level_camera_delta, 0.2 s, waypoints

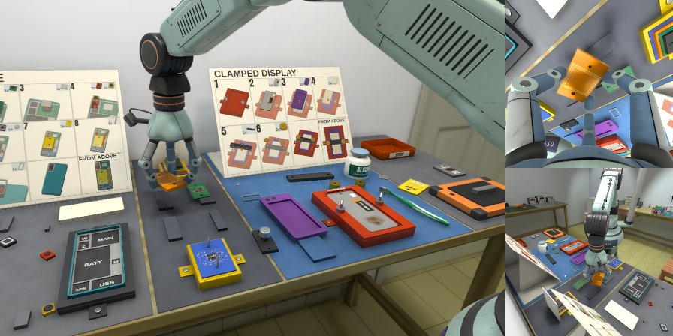R -159 317 655, -1 100 1, 69 0 72, 56, tips 0 -45 147, 26 16 147, -27 16 147. Camera 393, 2 41 91, 100 -4 0

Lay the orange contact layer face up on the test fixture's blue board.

R511499475500457500486t500508499i497494499m502495499
